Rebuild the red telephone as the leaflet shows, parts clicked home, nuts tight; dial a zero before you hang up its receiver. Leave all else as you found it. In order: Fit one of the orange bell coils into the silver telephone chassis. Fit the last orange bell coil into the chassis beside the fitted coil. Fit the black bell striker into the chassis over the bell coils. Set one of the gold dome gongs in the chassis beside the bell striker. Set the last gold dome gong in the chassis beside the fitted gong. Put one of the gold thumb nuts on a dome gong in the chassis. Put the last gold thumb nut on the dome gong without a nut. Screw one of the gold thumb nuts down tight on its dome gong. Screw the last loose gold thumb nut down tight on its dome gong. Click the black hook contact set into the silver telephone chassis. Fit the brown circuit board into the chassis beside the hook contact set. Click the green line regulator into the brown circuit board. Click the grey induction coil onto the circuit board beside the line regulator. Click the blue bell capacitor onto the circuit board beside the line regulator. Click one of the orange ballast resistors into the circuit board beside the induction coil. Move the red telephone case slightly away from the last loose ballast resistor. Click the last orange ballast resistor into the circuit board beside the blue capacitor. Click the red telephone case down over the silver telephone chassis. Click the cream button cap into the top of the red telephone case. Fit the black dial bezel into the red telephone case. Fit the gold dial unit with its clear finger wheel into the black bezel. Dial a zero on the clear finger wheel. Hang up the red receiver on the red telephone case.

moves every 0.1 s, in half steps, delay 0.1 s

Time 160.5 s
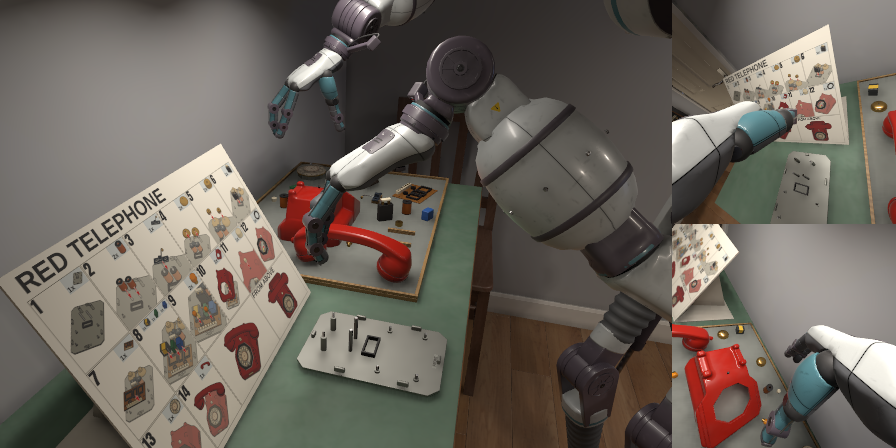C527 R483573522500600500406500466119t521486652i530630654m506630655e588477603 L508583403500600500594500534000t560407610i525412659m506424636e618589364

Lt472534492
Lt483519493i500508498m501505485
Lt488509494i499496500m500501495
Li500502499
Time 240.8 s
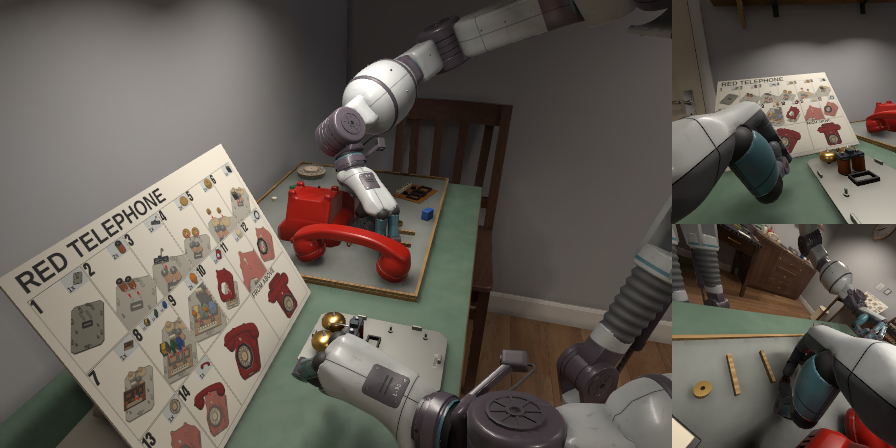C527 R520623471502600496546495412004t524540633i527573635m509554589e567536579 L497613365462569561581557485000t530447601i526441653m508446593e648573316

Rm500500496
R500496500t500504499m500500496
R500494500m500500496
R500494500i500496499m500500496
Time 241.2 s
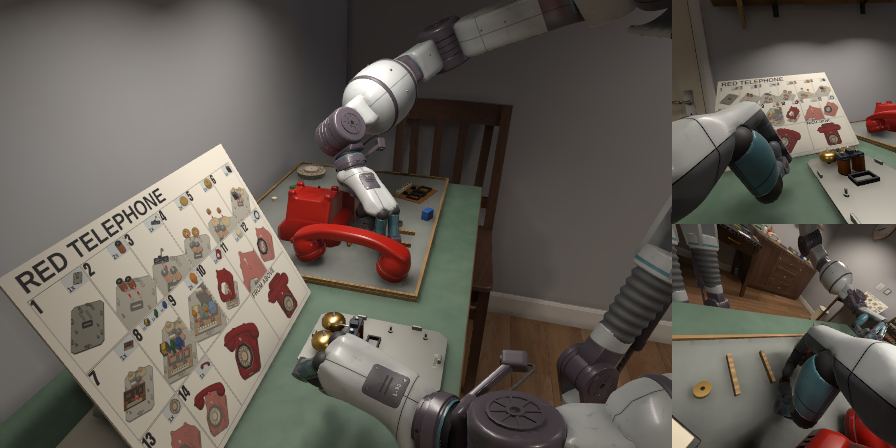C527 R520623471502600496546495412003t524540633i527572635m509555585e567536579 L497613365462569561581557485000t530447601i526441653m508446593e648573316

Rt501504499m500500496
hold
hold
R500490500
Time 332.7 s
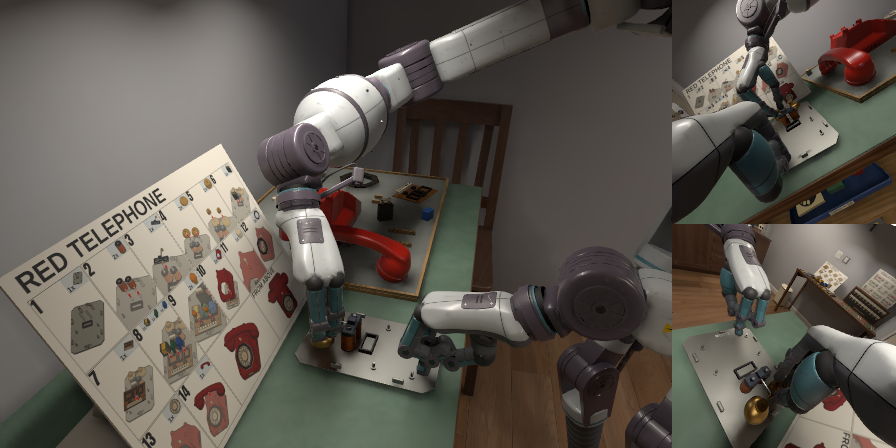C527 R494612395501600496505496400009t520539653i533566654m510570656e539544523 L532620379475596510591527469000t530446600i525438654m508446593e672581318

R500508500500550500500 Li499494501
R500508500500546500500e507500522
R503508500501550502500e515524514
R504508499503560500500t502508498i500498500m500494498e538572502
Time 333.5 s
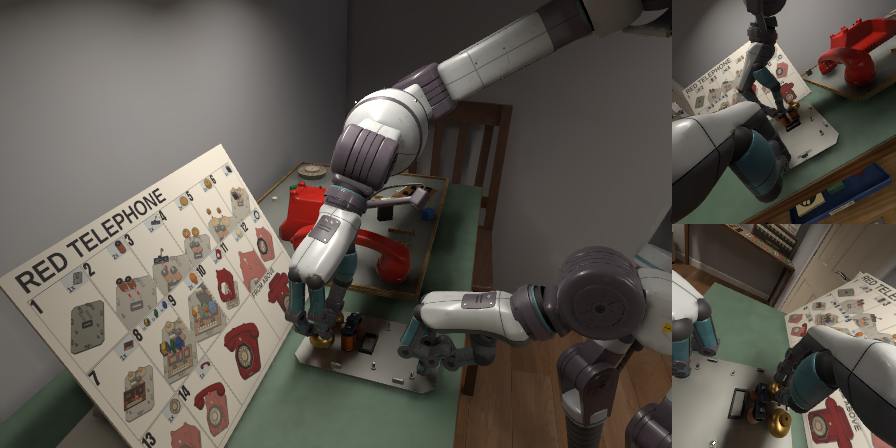C527 R494612395497600497430495429007t519540653i533565654m510570656e549561525 L532620379475596510591527469000t530446600i525438654m508446593e672581318

R500508500502510499500t502501500i500508501m499502499
R500506500502498499500t501498500i500512501m499506499
R500502500502496499500i500510501m499507499
R500492500t501498500
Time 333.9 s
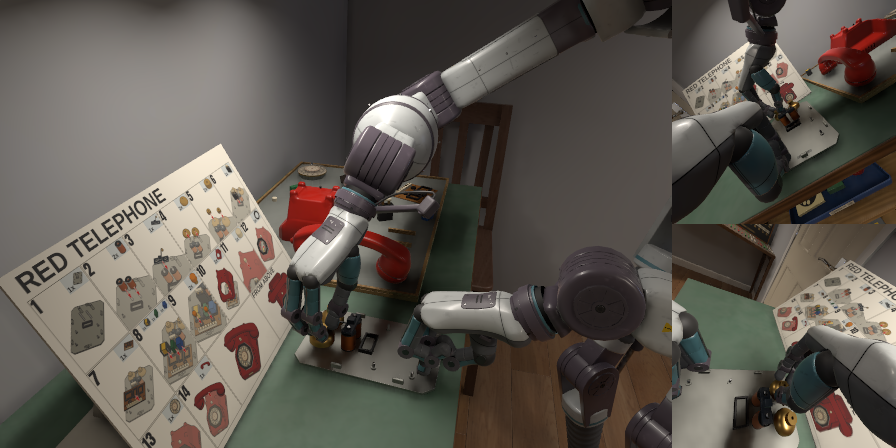C527 R494612395496600498425496434014t521540653i533574654m509574654e550561524 L532620379475596510591527469000t530446600i525438654m508446593e672581318

R497484500500498500500t501497501
R497482500t500499501 Li499493501
R499484498
R499490498m500499500
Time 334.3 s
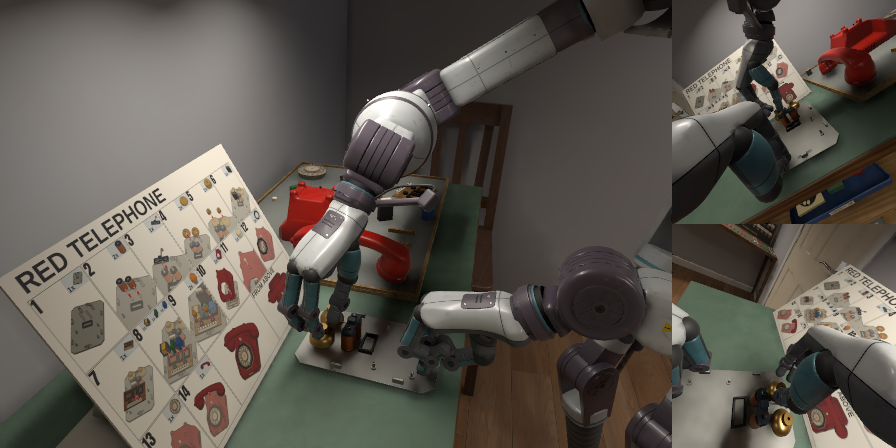C527 R494609395496600497426495433020t522538654i533578655m509578654e549560525 L532620379475596510591526469000t530446600i525438654m508446593e672581318

hold
hold
hold
R500492503500496500500
R499480506500490500500
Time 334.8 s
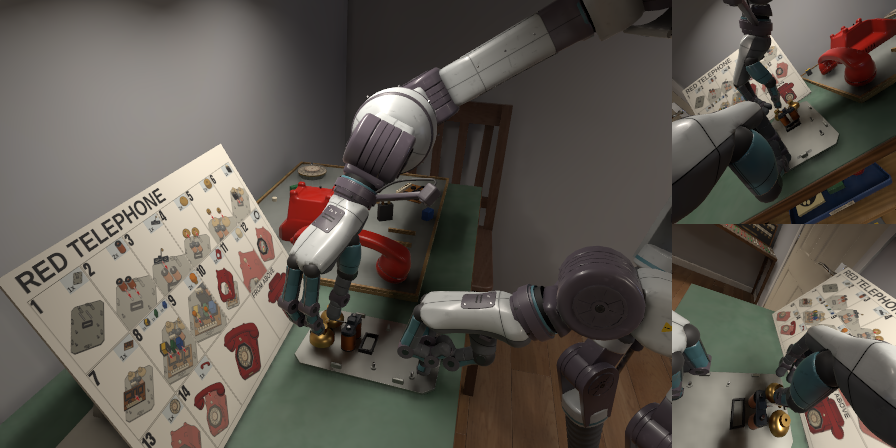C527 R494608395496600498426496433019t521538654i533578655m509577654e549559525 L532620379475596510591526469000t530446600i525438654m508446593e672581318

R500480510500472500500
R502490516502454499500 Li498492501
R503496520500440497500
R501496522499432498500e477444529
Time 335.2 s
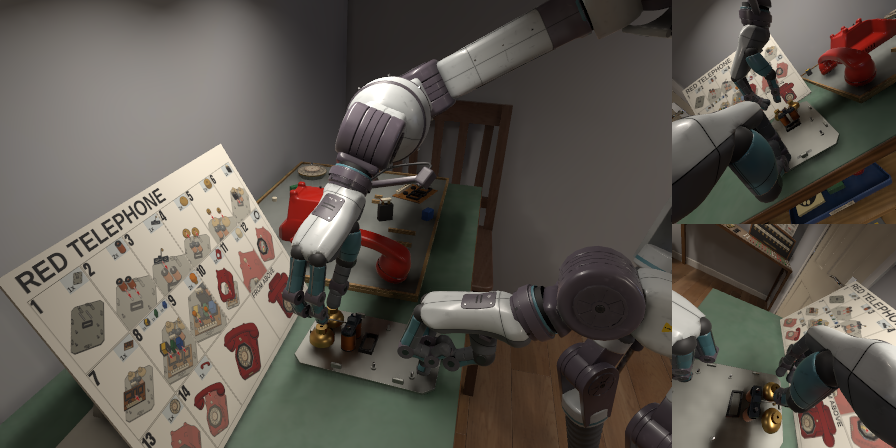C527 R495604397496600498445496417019t521538654i533578655m509577654e546552531 L532620379475596510591526469000t530446600i525438654m508446593e672581318

R501498522498430497500e474442519
R498500521498432497500e481460504
R500504520498432497500
R501506519499430498500
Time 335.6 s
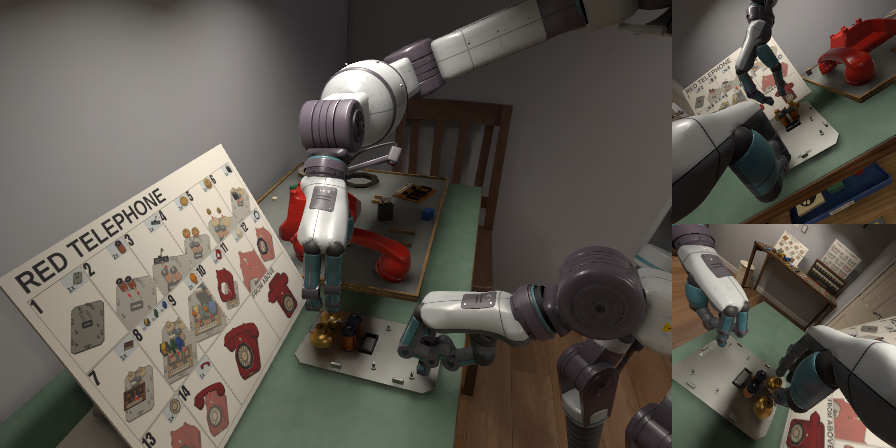C527 R496603402499600496493496400019t521538654i533578655m509577654e542544532 L532620379475596510591526469000t530446600i525438654m508446593e672580318

R501506519499430498500
R503510515500438497500
R501512512500454497500
R500514507500470497500
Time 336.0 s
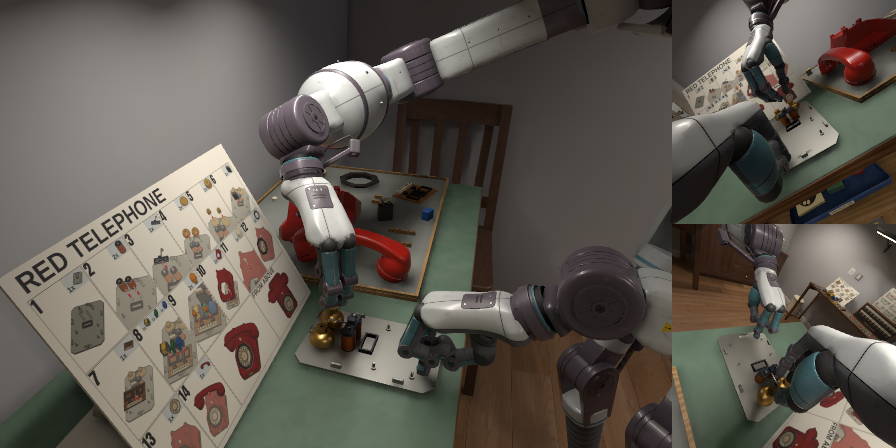C527 R497605406501600495539495408019t521538654i533578655m509577654e540545525 L532620379475596510591526469000t530446600i525438654m508446593e672580318

R499518506502484499500
R500518503
R498514501
R498508501
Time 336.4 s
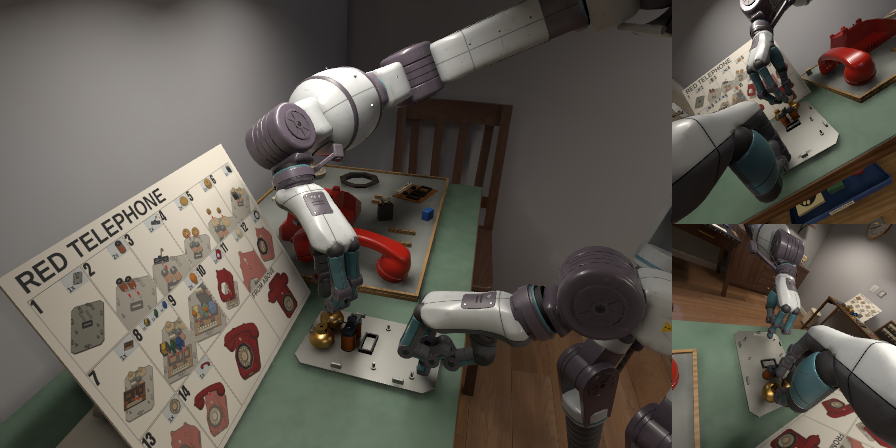C527 R497608407502600496549495413019t521538654i533578655m509577654e540546523 L532620379475596510591526469000t530446600i525438654m508446593e672580318

hold
hold
R500516500502500499500e498498497
R502528499
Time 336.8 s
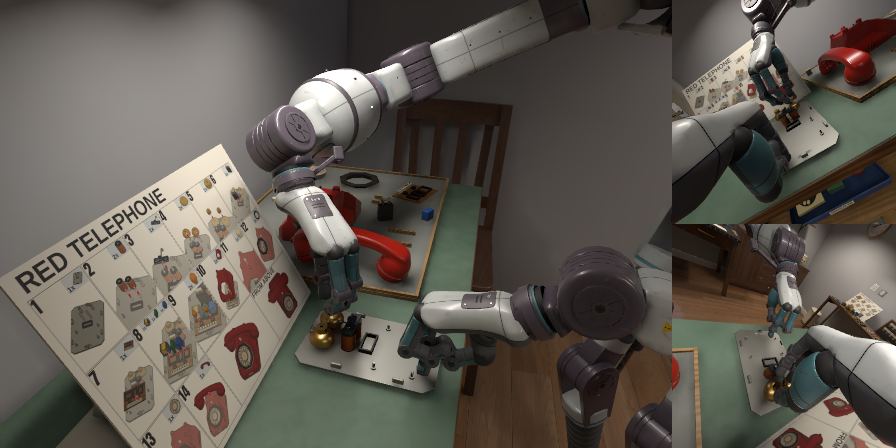C527 R497608407502600496549495413019t521538654i533578655m509577654e540546523 L532620379475596510591526469000t530446600i525438654m508446593e672580318

R500526500
R500516500t500503500i500498500m500499501
Rt500507499i501496500m500496500
R500504500500502500500m501496500
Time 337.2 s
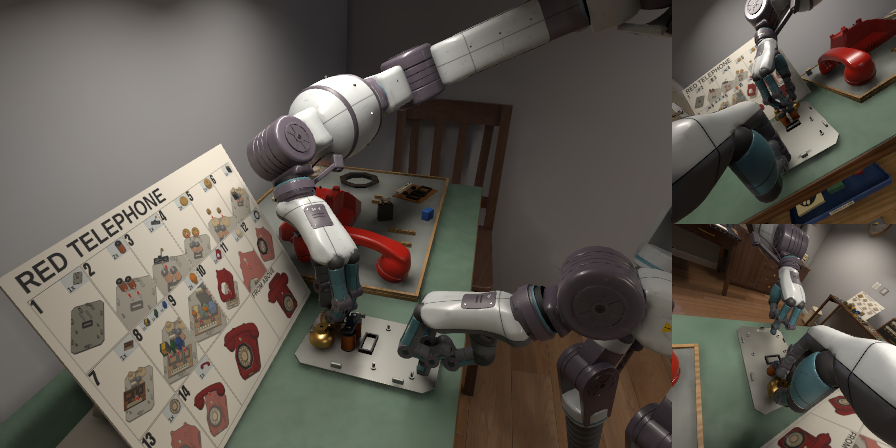C527 R498612407502600496549495413016t521539654i533576654m508576654e540547522 L532620379475596510591526469000t530446600i525438654m508446593e672580318

R498504501t500501499i500495500m501496500
R497502500500504500500i500495500m500496500
Ri500495500m499500500 Li499493501
R499502498500506500500i500495500m500501500
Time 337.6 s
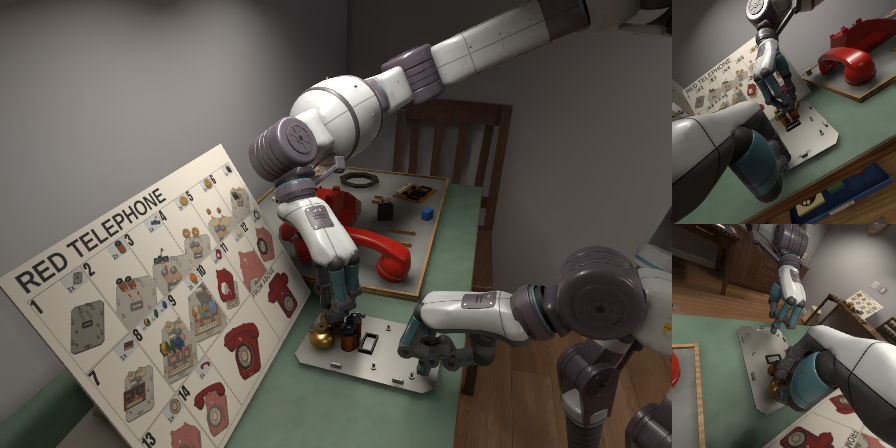C527 R498613407502600496547496412010t521541653i534570655m509572654e541547523 L532620379475596510591526469000t530446600i525438654m508446593e672581318

R499502498500522500500i500499500m500499500
R499502498500542500500t501505499i499499499m500497499
R500502500500558500500t501507499i499498499m500496499
R500502500500568500500t501508499i499497499
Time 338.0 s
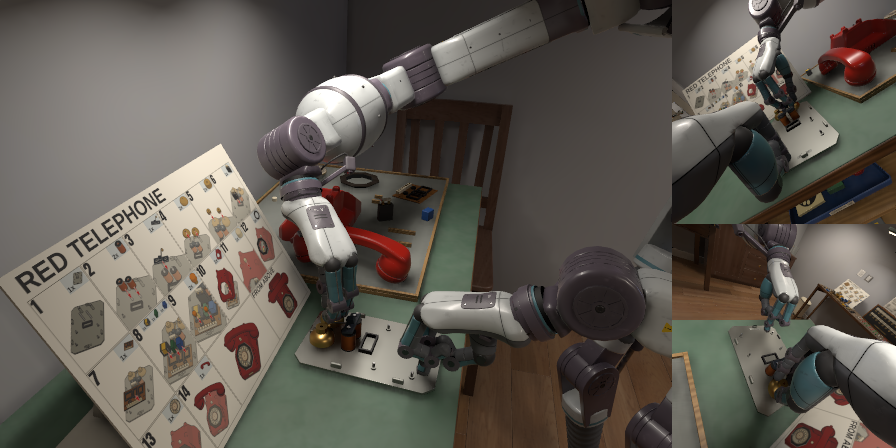C527 R498613407501600496526496404009t521541653i534568655m509571654e543547531 L532620379475596510591526469000t530446600i525438654m508446593e672580318

R500502497498568501500m500497499e530522548
R500502497498560501500t501508498i499495498m500495498
R499502498498554501500t502509497
R500504497500550500500t502510497i499495498m499495498
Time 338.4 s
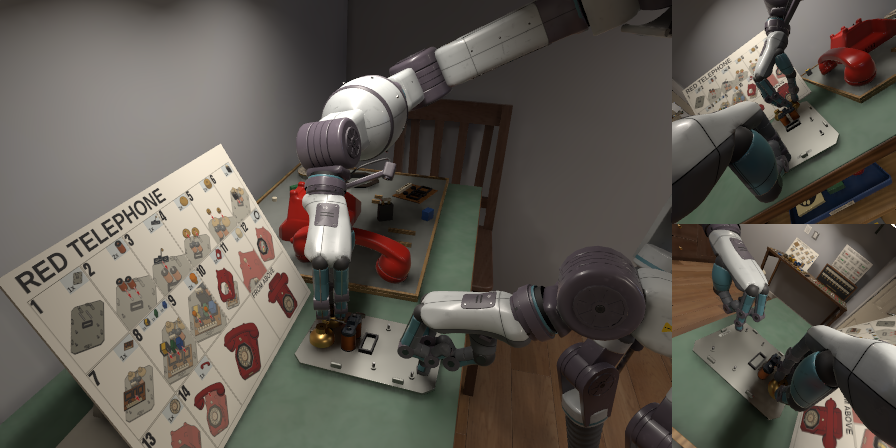C527 R498612407499600496479496402007t520541653i534567654m509570654e548551539 L532620379475596510591526469000t530446600i525438654m508446593e672580318

R500504497501554502500t502511497
R500504497501562502500t502512497m499495499
R500504497501570502500
R499504496501580502500
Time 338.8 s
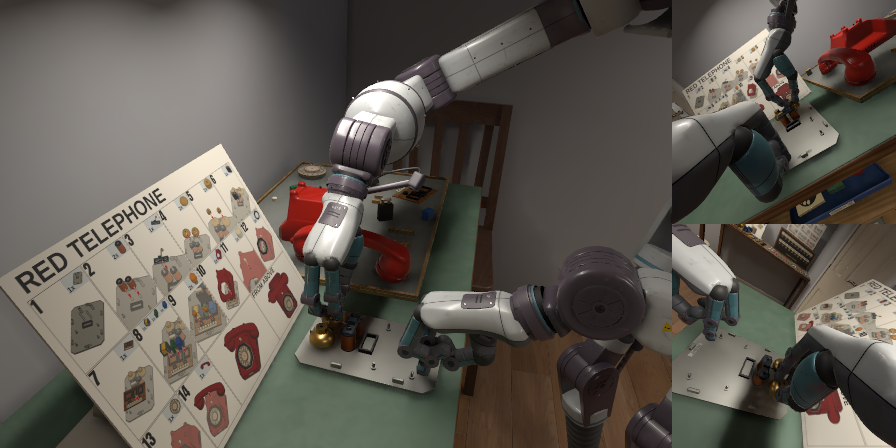C527 R498612407497600497440496420006t520542653i534567654m508570654e553559538 L532620379475596510591526469000t530446600i525438654m508446593e672580318

R499504496501592502500
R499504496503598500500e527568418
R499506496504600502500t503512496m500494497
R499506496504588502500e515548399
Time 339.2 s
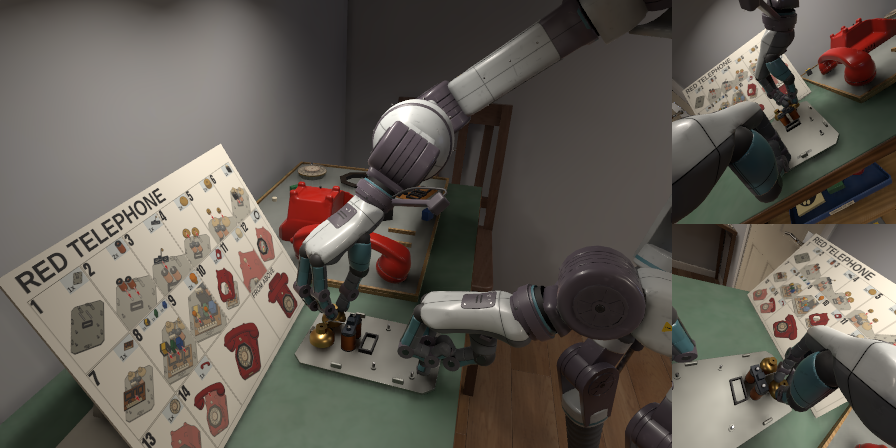C527 R498612407496600498403495475006t520542653i533566654m508570655e559573523 L532620379475596510591526469000t530446600i525438654m508446593e672580318

R499504496504568502500t503512497
R499504496504542499500t502505499i500498500m500497499
Rt500499500i500501500m500499500
R499502498503502500500m499500500
